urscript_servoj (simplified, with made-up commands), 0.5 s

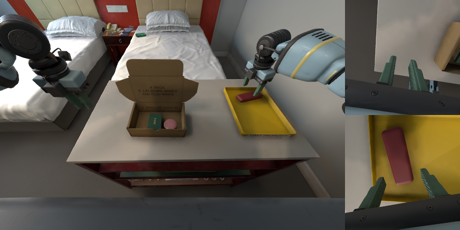R joints 121 36 -94 56 -97 89 -85, 663 -385 903, 5 -17 -99, -97 -26 0, 70. L joints 121 59 -80 108 95 -101 49, 483 311 973, 0 -1 -100, -2 -100 1, 26. Torso joints 379. Base. Head 0 52. Camera 200 0 1274, 62 0 -78, 0 -100 0
right: servoj([2.1068, 0.6369, -1.6413, 0.9804, -1.6934, 1.5519, -1.4846])
right: rq_move(94)
left: servoj([2.1137, 1.0300, -1.3987, 1.8860, 1.6588, -1.7547, 0.8501])
left: rq_move(194)
set_torso([0.379])
set_base([0.000, 0.000, 0.0000])
set_head([0.0006, 0.9000])

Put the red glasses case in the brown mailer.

right: servoj([2.0338, 0.6082, -1.6441, 0.8285, -1.7035, 1.4657, -1.5941])
set_base([0.000, 0.000, -0.0002])
set_head([0.0025, 0.8995])
